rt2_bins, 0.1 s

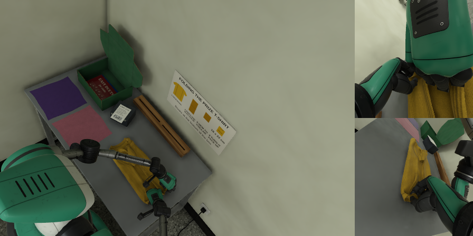R 429 -112 17, 14 2 -99, 32 95 6, 0, tips 16 45 120, 20 60 124, 4 59 123, -13 60 122, -28 62 109. L 533 -107 15, 10 8 -99, -30 95 5, 1, tips 16 -46 119, 21 -61 124, 4 -62 124, -13 -61 122, -27 -62 109. Base. Camera 7 -356 1534, 48 30 -82, 74 -64 19

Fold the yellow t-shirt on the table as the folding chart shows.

0 128 128 127 128 128 128 255 128 129 128 128 127 128 128 127 128 128 127 128 128 127 128 128 128 127 128 128 128 255 128 127 127 128 128 128 128 128 128 128 128 128 128 128 128 128 128 128
